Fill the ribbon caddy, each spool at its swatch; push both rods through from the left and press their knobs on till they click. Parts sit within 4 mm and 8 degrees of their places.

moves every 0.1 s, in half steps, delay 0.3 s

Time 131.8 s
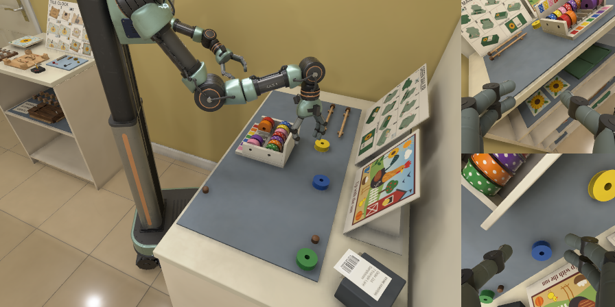C540 R571661450511597478588501547065t500459645i512541646m488541646e487617459 L511664589563547438422542454056t500537646i512464647m488464647e400606630

R520552461483498485500
R511542479489498488500
R504528490494498491500
R498512499
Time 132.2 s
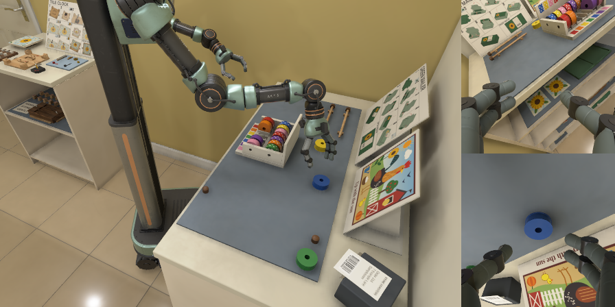C540 R579672437521589460586502551065t500459645i512541646m488541646e487617458 L510664589563547438422542454056t500537646i512464647m488464647e400606630

hold
hold
R498500499
hold
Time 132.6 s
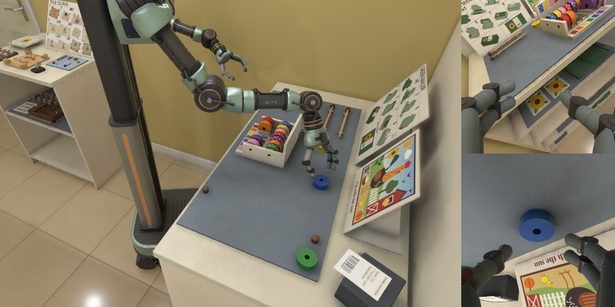C540 R580677435526586457585501552065t500459645i512541646m488541646e486618458 L510664589563547438422542454056t500537646i512464647m488464647e400606630

hold
R498516499
R497534498500502500500i500499500m500499500
R497542498
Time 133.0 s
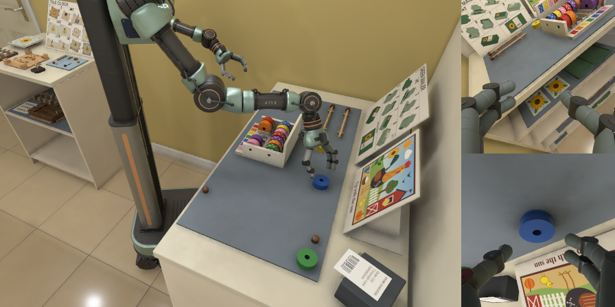C540 R580677435526586457585500552065t500459645i512541646m488541646e486618458 L510664589563547438422542454056t500537646i512464647m488464647e400606630

R498536499t500501500
R498530499t500504500i500497500m500497500
R498522499i500497500m500497500
R498512499501500498500t500511500i500489500m500489500
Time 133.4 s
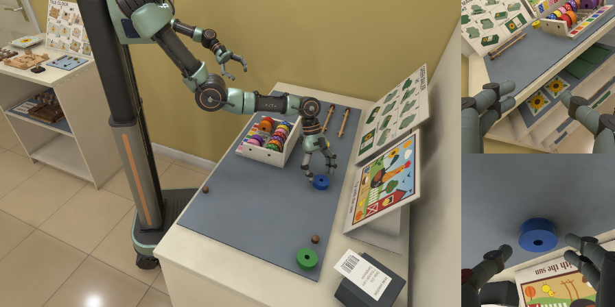C540 R580684435525586457586501551065t500459645i512541646m488540646e488617459 L510664589563547438422542454056t500537646i512464647m488464647e400606630

R496506500t500511500i500488500m500488500
Rt500502500i500497501m500498500
Rt500504499i500497500m500496499
Rt500508498i500496499m500492498
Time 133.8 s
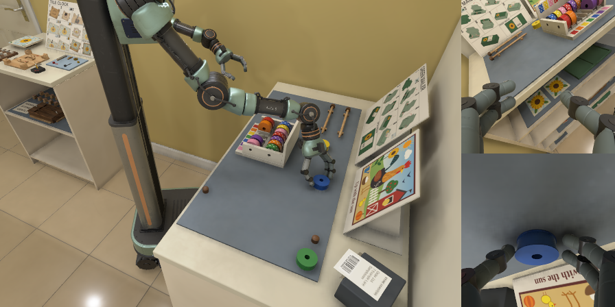C540 R581687435527586457586499551053t500465645i512536646m488535647e488616459 L510664589563547438422543454056t500537646i512464647m488464647e400606630

R493502496t500510498
R492484497t500511498i500493499m500489498
R491460499503500499500m500488498
R485432509508502495500t500510498i500495500m500487498
R471414520516504493500
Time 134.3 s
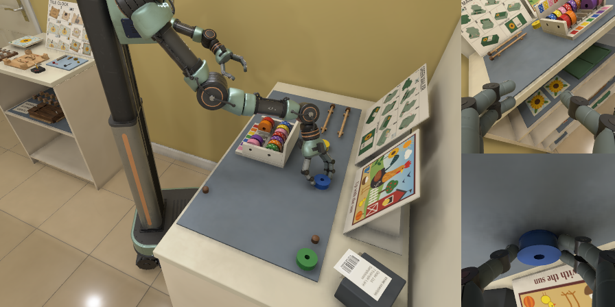C540 R580687435526586457586499551048t500468645i512532646m488535647e487617459 L511664589563547438422542454056t500537646i512464647m488464647e400606630

R456408534524506489500t500511498
R445408543529508487500
R435416551536510484500
R431426554541510483500
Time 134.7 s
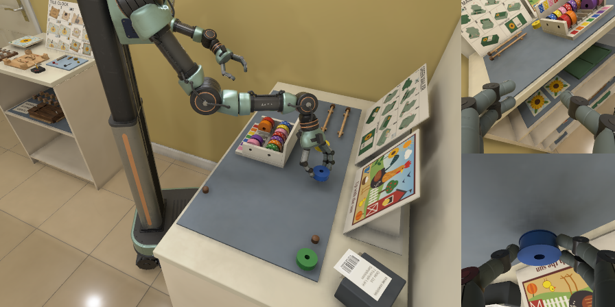C540 R578676437528588462586494550047t500468645i512530646m488534647e481620457 L511664589563547438422542454056t500537646i512464647m488464647e400606630

R425438557547510482500
R421448559553510483500
R423464560556510485500
R424474558560508488500
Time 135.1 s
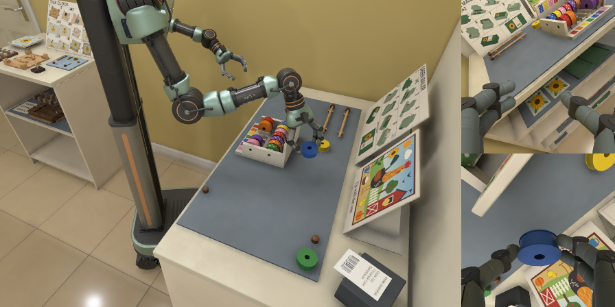C540 R566659448537591481587473541047t500468645i512530646m488534647e468626451 L510664589563547438422542454056t500537646i512464647m488464647e400606630

R427488556562508491500
R428496554564510492500
R433508550563510497500
R436516550562510499500
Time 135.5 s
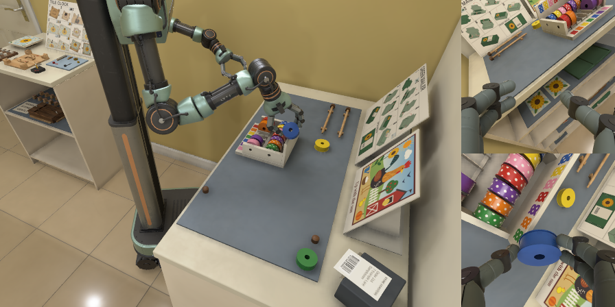C540 R549650463548586517585450518047t500468645i512530646m488534647e445624432 L510664589563547438422542454056t500537646i512464647m488464647e400606630

R441528546563510501500
R446536542562508503500
R457544532554508503500
R469546523547508503500
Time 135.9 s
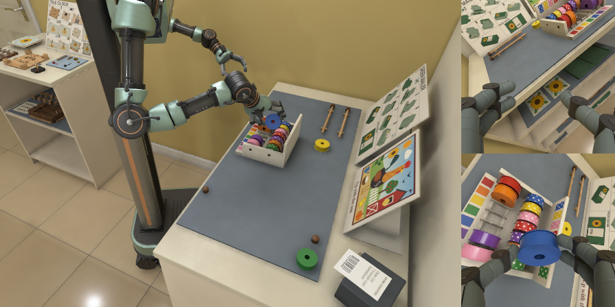C540 R535652474552571547584446489047t500468645i512530646m488534647e429616420 L510664589563547438422543454056t500537646i512464647m488464647e400606630

R483538513533504504500
R491530506522502502500
R498516503513502501500
hold
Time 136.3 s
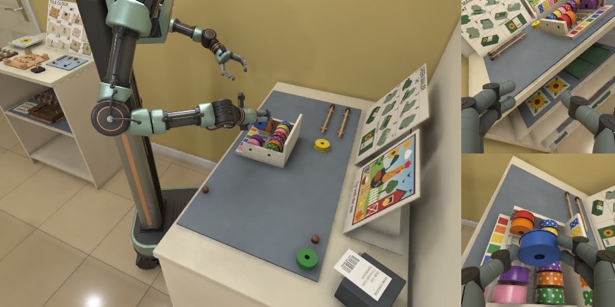C540 R528659481554553566583455468047t500468645i512530646m488534647e421616422 L510664589563547438422543454056t500537646i512464647m488464647e400606630

hold
R498498499
R498502499
R498520499503498499500
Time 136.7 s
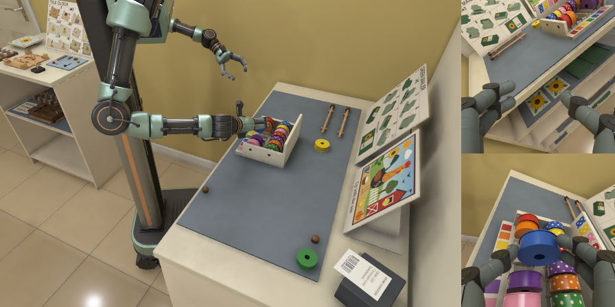C540 R527663482554546570583460462047t500468645i512530646m488534647e420617425 L510664589563547438422543454056t500537646i512464647m488464647e400606630

R497538501506498499500
R496546500
R498546499503498499500
R498540499
R498534499
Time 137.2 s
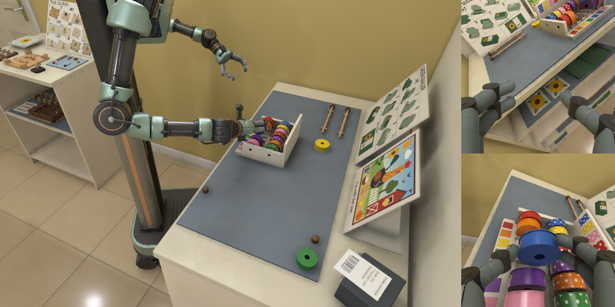C540 R527667482554544572583460462047t500468645i512530646m488534647e420619427 L510664589563547438422543454056t500537646i512464647m488464647e400606630

R498526499
R498520499
R498512499
hold
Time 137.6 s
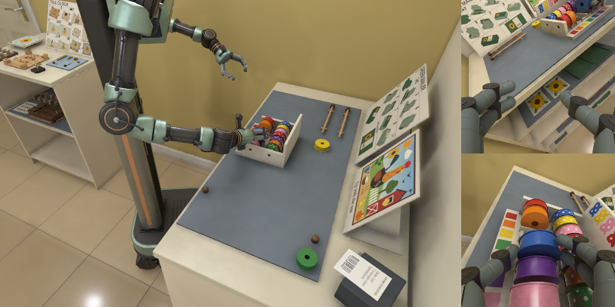C540 R527677482553543573584461462047t500468645i512530646m488534647e422622432 L510664589563547438422543454056t500537646i512464647m488464647e400606630

hold
hold
hold
hold
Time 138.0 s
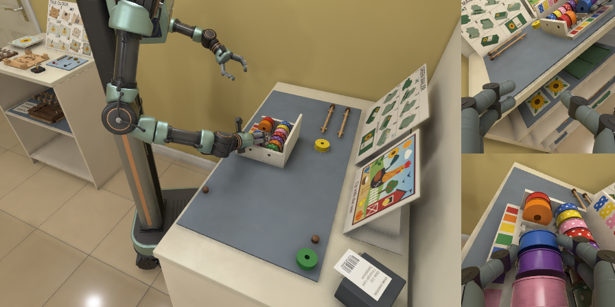C540 R527679482553543573584461462047t500468645i512530646m488534647e423622433 L510664589563547438422543454056t500537646i512464647m488464647e400606630

hold
hold
Rt500505499i500498500m500494499
Rt500501500i500499500m500499500
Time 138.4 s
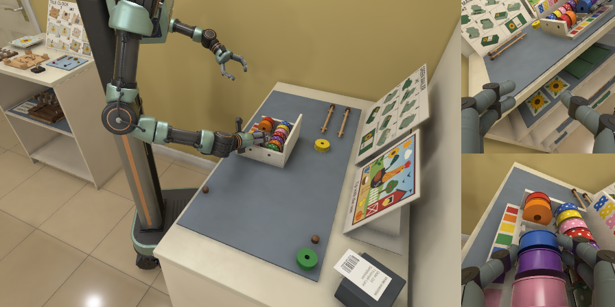C540 R527679482553543573584461462047t500468645i512530646m488534647e423622433 L510664589563547438422543454056t500537646i512464647m488464647e400606630

Rt500498500i500502500m500502500
Rt500497500i500503500m500503500
Ri500503500m500503500
hold
Rt500498500i500503500m500499500
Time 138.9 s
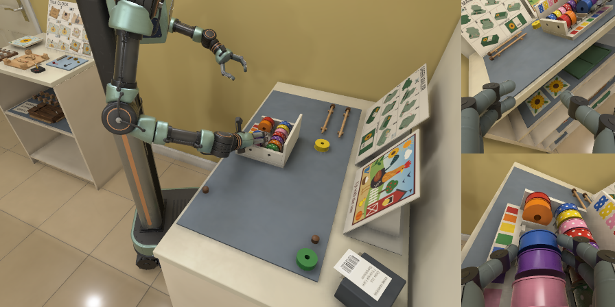C540 R527679481553543573584461462051t500466645i512532646m488536647e423622433 L510664589563547438422543454056t500537646i512464647m488464647e400606630

hold
R501490498
R500472500
R498452499
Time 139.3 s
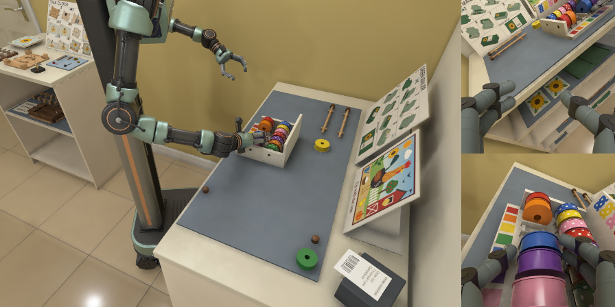C540 R527679481553543573584461462055t500464645i512535646m488537647e423622433 L510664589563547438422543454056t500537646i512464647m488464647e400606630

R499438497498498499500
R503438483492496497500
R507450462485492498500
R515466434476486497500
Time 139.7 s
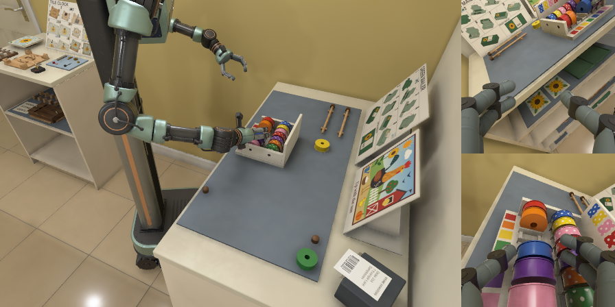C540 R527671481553544573584460463056t500463645i512535646m488537647e421620428 L510664589563547438422543454056t500537646i512464647m488464647e400606630

R523478410470482495500
R528486395465480492500t500498500i500502500m500501500
R526494389462478493500
R526496387458476492500t500497500i500503500m500502500
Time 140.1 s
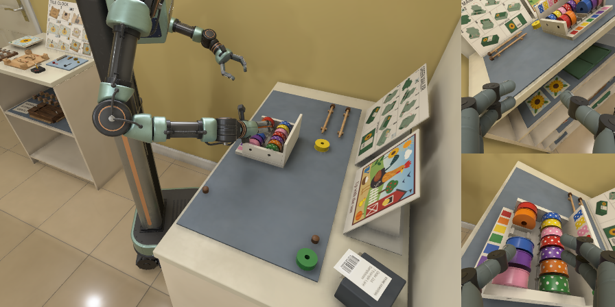C540 R529663472549552570585455474056t500463645i512535646m488537647e424613417 L510664589563547438422543454056t500537646i512464647m488464647e400606630

R525500391456476491500m500502500
R524502393454474490500t500497500i500503500m500503500
R526504389452472489500
R525504388452472489500t500498500i500503500m500502500
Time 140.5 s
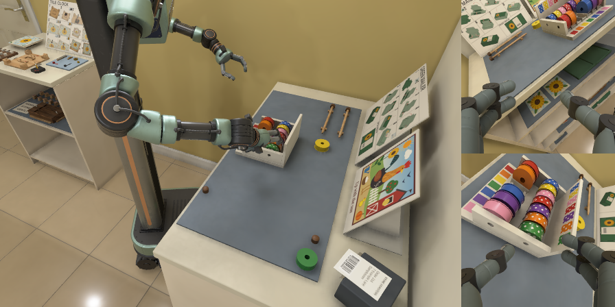C540 R534663448541568560585447502059t500461645i512537646m488538647e435599400 L511664589563547438422543454056t500537646i512464647m488464647e400606630

R524506393452474489500
R525506388450474490500t500499500m500501500
R523508392450474490500
R523508392451474491500
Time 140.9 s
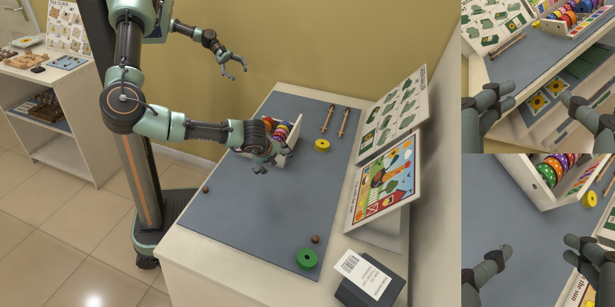C540 R540664422536584540576449540065t500459645i512540646m488540647e444591394 L511664589563547438422543454056t500537646i512464647m488464647e400606630

R523510394452474489500
R523512394455474489500
R523514392455474489500
R522516393457478490500
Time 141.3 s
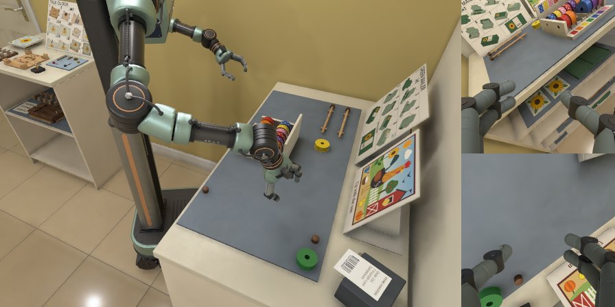C540 R545667399536592516562463569065t500458645i512541646m488540647e448591394 L510664589563547438422543454056t500537646i512464647m488464647e400606630

R522518393457478490500
R520520404463482491500
R518522415469484493500
R512526435475488494500
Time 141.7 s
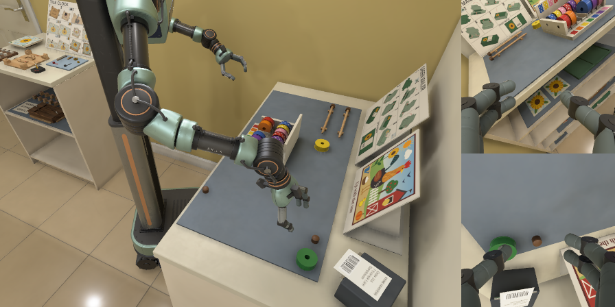C540 R550670375542591495546484587065t500458645i512541646m488540647e452595397 L510664589563547438422543454056t500537646i512464647m488464647e400606630

R508526458482492496500
R503520480489496495500
R499508494495498497500
R497500501
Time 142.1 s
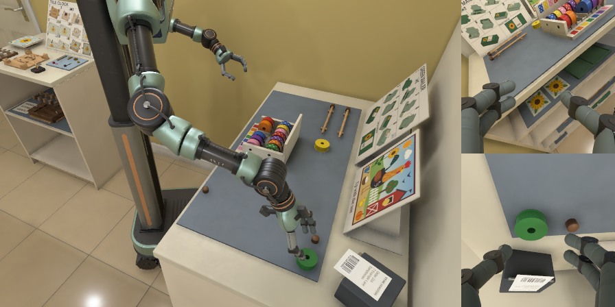C540 R553675362546587484538497593066t500458645i512541646m488540647e457598400 L511664589563547438422543454056t500537646i512464647m488464647e400606630

hold
hold
hold
hold
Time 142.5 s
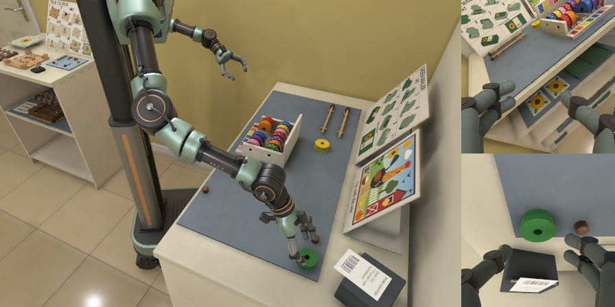C540 R554677360547586482536500593066t500458645i512541646m488540647e458600402 L510664589563547438422543454056t500537646i512464647m488464647e400606630

R499496502
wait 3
R496516502
R496534502i500499500
R496540502
R497536501t500501500m500499500
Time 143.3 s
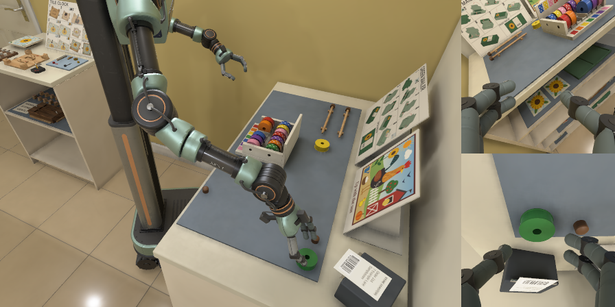C540 R554677360547586482536500593066t500458645i512541646m488540647e458601403 L511664589563547438422543454056t500537646i512464647m488464647e400606630

R496530502t500505500i500497500m500497500
R497522501t500503500i500497500
R496512500t500511500i500489500m500489500
Rt500511500i500488501m500488500
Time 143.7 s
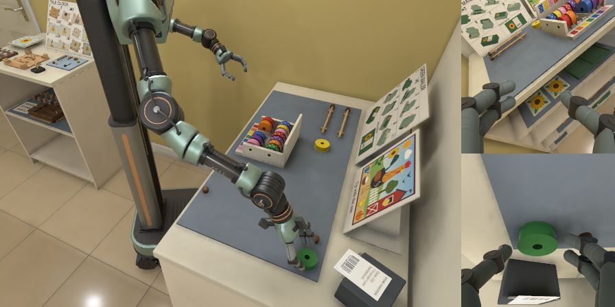C540 R554686360547586482536500593065t500458645i512540646m488540647e462604407 L511664589563547438422543454056t500537646i512464647m488464647e400606630

Rt500501500i500498501m500499500
Rt500503499i500498500m500497499
Rt500508498i500497499m500493498
R497500498t500511498i500494499m500491498
